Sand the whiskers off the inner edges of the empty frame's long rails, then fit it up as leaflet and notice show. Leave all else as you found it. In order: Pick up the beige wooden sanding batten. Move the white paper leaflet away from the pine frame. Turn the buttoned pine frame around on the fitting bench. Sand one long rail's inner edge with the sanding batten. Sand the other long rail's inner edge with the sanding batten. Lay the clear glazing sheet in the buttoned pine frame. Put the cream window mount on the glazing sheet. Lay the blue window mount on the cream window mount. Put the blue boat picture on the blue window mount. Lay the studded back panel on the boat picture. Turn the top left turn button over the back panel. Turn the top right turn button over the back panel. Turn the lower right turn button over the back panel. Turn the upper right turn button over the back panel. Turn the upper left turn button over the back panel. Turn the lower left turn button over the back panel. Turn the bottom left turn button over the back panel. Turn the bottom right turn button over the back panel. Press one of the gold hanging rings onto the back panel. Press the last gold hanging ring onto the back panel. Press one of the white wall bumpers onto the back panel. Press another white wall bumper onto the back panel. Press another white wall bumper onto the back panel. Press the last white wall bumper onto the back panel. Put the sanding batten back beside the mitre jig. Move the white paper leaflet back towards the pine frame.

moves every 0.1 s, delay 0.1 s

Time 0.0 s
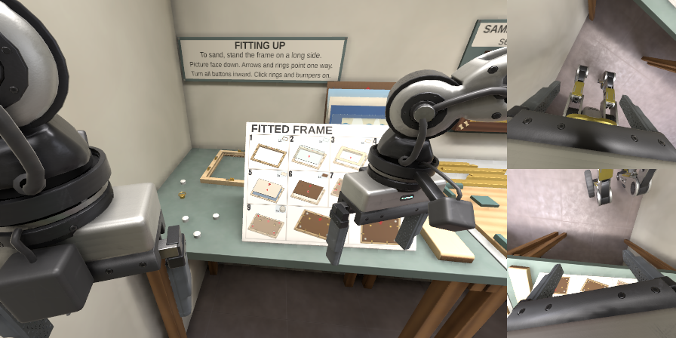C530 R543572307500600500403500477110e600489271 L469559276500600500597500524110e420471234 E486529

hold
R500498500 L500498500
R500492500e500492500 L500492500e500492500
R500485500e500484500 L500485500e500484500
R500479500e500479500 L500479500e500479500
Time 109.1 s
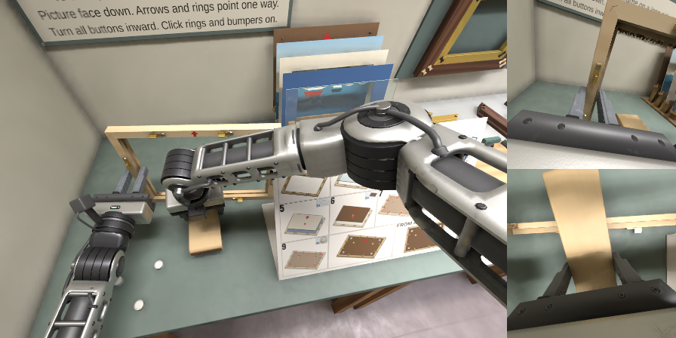C550 R470628317497598518598499520071e538548295 L433604334498499600600500502021e436598207 E505550

R492502500498481499500
R485502502498472499500
R483502504498467498500
R483502505498470498500
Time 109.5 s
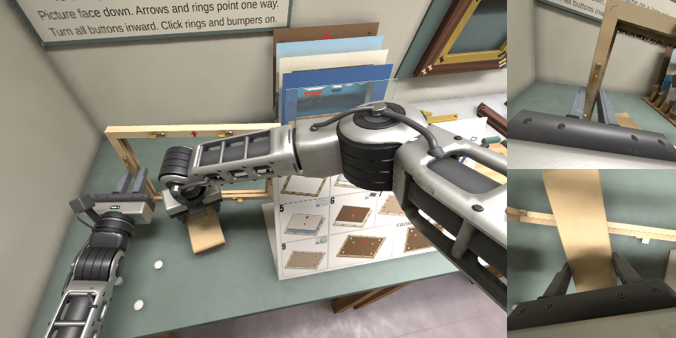C550 R467628317494599516591498542071e536548295 L433604334498499600600500502021e436598207 E505550

R489501503498477498500
R502501493498487498500
R513500485
R514500484
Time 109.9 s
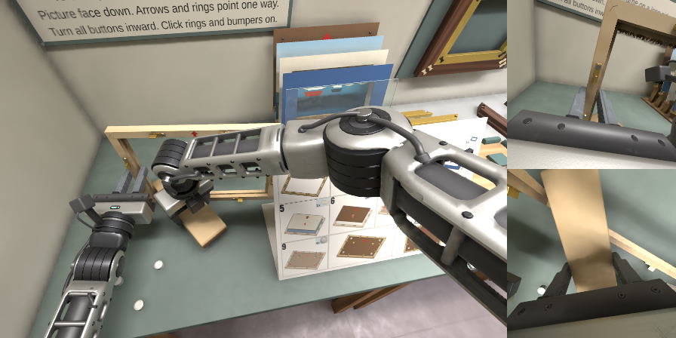C550 R463628318491599513573498569071e533548294 L433604334498499600600500502021e436598207 E505550

R508500491
R495501504499498498500
R486501516
R484500515
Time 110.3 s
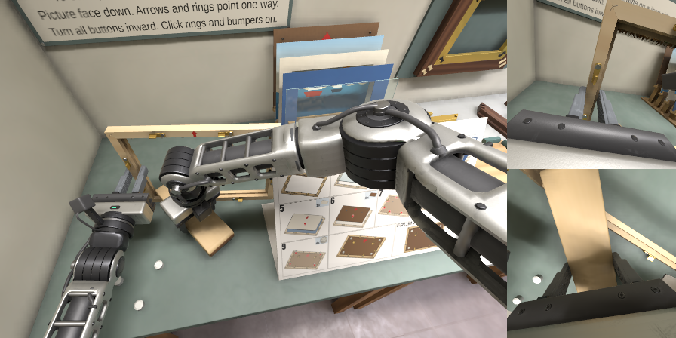C550 R466628315492599512571497570071e536548295 L432604334498499600600500502021e436598207 E505550

R489500507499499500500
R503500494
R513500484
R514499484
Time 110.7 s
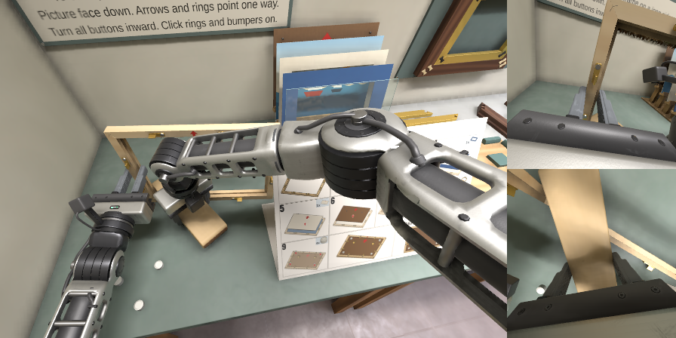C550 R463628318493599511572497569071e532549293 L432604334498499600600500502021e436598207 E505550

R507499491
R495500506
R485500515
R484500515500500500500
